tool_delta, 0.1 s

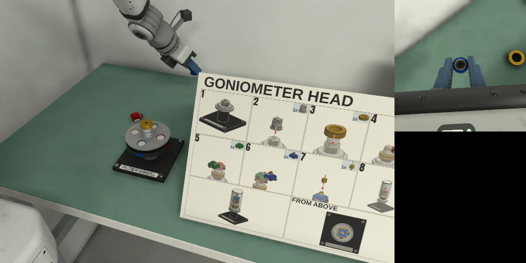R -9 408 804, 52 76 40, 61 -1 -79, 24. Base. Camera 527, 0 63 77, 100 0 0

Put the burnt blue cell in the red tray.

R505502497500500500477
